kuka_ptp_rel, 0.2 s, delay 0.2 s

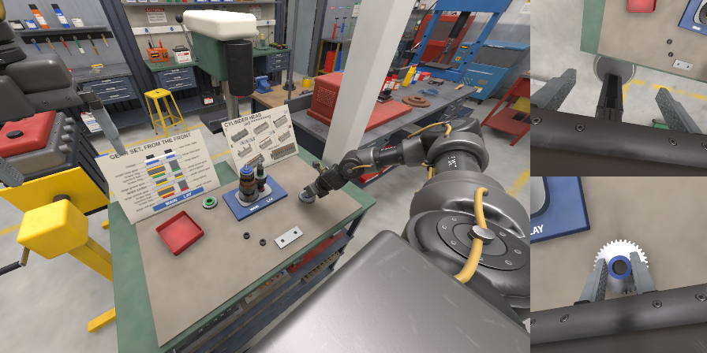R joints 80 77 -119 101 -23 -20 -74, 486 -539 78, 50 -1 -87, -2 -100 0, 32. L joints 160 -2 -138 96 -30 65 -167, 453 54 555, 0 0 -100, 0 -100 0, 110. Torso joints 921. Base. Head -35 43. Camera 117 -50 723, 60 -42 -68, -57 -82 0

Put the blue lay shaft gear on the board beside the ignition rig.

R: PTP_REL {A1 -1.24, A2 -0.65, A3 -0.21, A4 -1.10, A5 1.51, A6 0.33, A7 -0.27}
R: GRIP(1.1)
L: PTP_REL {A1 0.03, A2 -0.08, A3 0.10, A4 -0.03, A5 -0.02, A6 0.04, A7 0.10}
